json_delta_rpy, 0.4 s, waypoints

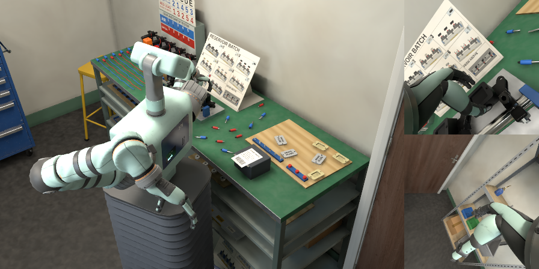R 354 -433 504, 0 0 -100, 100 0 0, 81, tips 13 -10 103, 18 89 104, 3 90 105. L -155 658 111, 0 0 -100, -40 -92 0, 49, tips 12 -8 105, 20 -70 105, 6 -70 105. Base. Camera 768 -1016 1284, -39 69 -60, 88 46 -4

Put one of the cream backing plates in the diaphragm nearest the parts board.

{"right": {"position": {"x": 0.3, "y": -0.3, "z": -0.2}, "rotation": {"roll": 0.0, "pitch": 0.1, "yaw": 0.0}}, "left": {"position": {"x": 138.1, "y": -22.2, "z": 45.6}, "rotation": {"roll": 0.0, "pitch": -0.1, "yaw": -0.5}, "thumb": {"thumb_x": 0.0, "thumb_y": 0.1, "thumb_z": -0.1}, "index": {"index_x": 0.1, "index_y": 0.0, "index_z": -0.1}, "middle": {"middle_x": 0.0, "middle_y": -0.4, "middle_z": 0.0}}}
